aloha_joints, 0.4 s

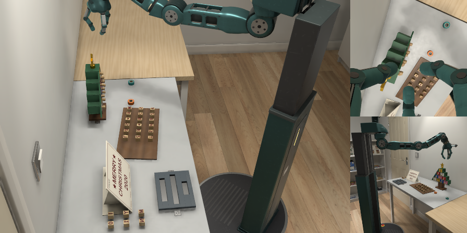R joints -17 79 39 11 -75 164, 719 219 397, 8 2 -100, -82 -56 -8, 38, tips 0 -27 153, 24 14 152, -24 14 153. Torso joints 703. Base. Camera -426 1322 1228, 42 -64 -64, -81 -58 4
[-0.303, 1.385, 0.680, 0.190, -1.311, 2.855, 0.26, 0.000, -0.027, 0.153, 0.024, 0.014, 0.152, -0.024, 0.014, 0.153, 0.703, 0.000, 0.000, 0.000]

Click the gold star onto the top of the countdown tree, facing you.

[-0.150, 1.303, 0.795, 0.197, -1.242, 2.846, 0.26, 0.000, -0.027, 0.153, 0.023, 0.013, 0.152, -0.024, 0.014, 0.153, 0.703, 0.000, 0.000, 0.000]
